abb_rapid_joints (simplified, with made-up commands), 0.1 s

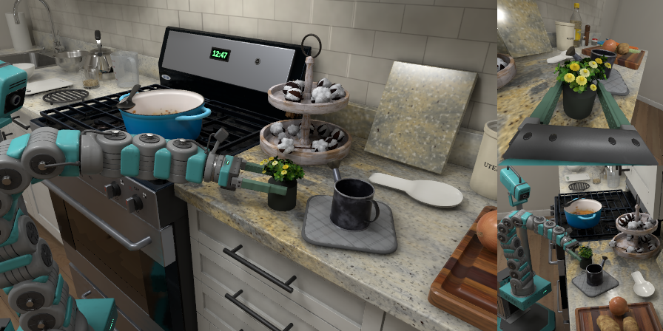R joints -14 -3 3 27 -92 8 -89, 639 10 972, 97 -15 -18, -15 -99 0, 65. Torso joints 205. Camera 527 -762 1405, 4 89 -45, 100 -5 0
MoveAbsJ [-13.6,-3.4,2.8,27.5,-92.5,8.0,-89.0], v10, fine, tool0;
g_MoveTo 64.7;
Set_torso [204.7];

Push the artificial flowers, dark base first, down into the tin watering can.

MoveAbsJ [-14.6,-3.4,3.7,27.0,-90.4,8.5,-92.6], v40, fine, tool0;
g_MoveTo 58.7;
